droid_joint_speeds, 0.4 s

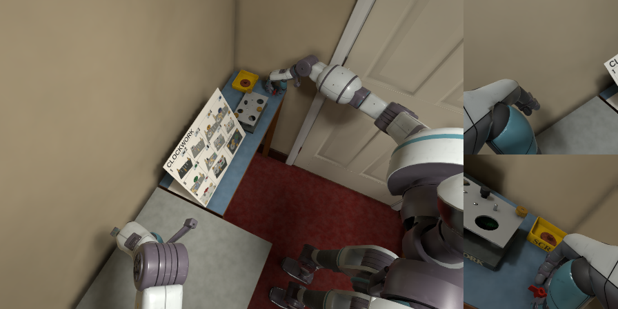R joints 10 52 10 77 62 -52 -19, 584 -728 824, 2 0 -100, 100 -4 2, 24, tips 21 35 153, 30 80 154, 6 80 155. L joints 81 66 -67 128 55 -80 61, 595 249 1149, 0 0 -100, -100 0 0, 119, tips 21 14 152, 30 -130 154, 6 -130 154. Torso joints 553. Base. Camera 347 257 1897, 21 -43 -88, -88 -47 2

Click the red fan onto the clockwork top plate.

[-0.01, 0.00, 0.01, 0.01, 0.00, 0.00, 0.01, 0.80, 0.000, 0.000, 0.000, 0.000, 0.000, 0.000, 0.000, 0.000, 0.000, 0.00, 0.00, 0.00, 0.00, 0.00, 0.00, 0.00, 0.00, 0.000, 0.000, 0.000, 0.000, 0.000, 0.000, 0.000, 0.000, 0.000, 0.000, 0.000, 0.000, 0.000]
